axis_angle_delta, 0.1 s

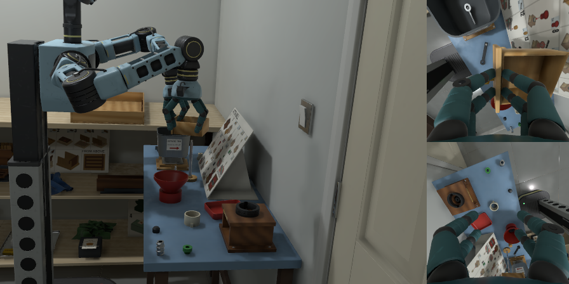R 423 -450 338, 0 0 -100, -95 31 0, 62, tips 19 -39 131, 19 39 131, -19 38 131, -19 -39 131. L 439 27 255, 15 -4 -99, 91 -38 16, 6, tips 19 13 130, 19 -9 131, -19 -10 131, -19 13 131. Base. Camera 289 -1747 653, 16 95 -27, 99 -15 6

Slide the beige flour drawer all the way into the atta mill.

right position: 0.0 0.0 0.0; gripper: 6.1; thumb: 0.0 0.1 0.0; index: 0.0 -0.1 0.0; middle: 0.0 0.0 0.0; ring: 0.0 0.0 0.0
left position: -1.1 -6.6 -0.8; rotation: -0.07 0.01 1.00 9.5; gripper: 0.0; thumb: 0.0 -2.6 -1.5; index: 0.0 3.9 -3.0; middle: 0.0 3.7 -2.8; ring: 0.0 -4.0 -2.9
base: 0.0 0.0 0.0
